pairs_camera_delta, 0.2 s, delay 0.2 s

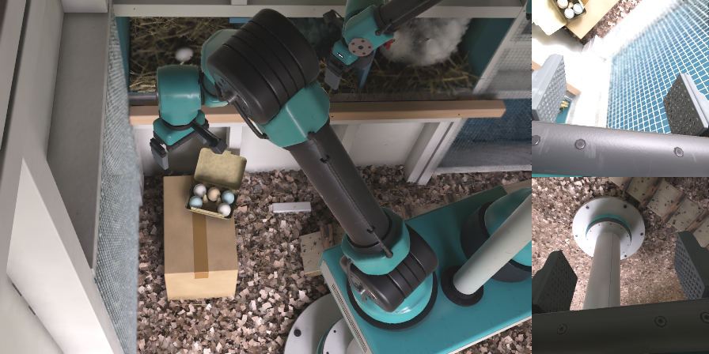R 195 -257 1407, -10 53 84, 72 -54 43, 94. L -181 -64 1231, -9 53 84, -72 54 -42, 94. Camera 1929, 9 -53 -84

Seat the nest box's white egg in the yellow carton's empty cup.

R: position x=+0 y=+0 z=+0 | L: position x=-31 y=-35 z=+37 rotation rx=-0.4 ry=+3.5 rz=+13.1
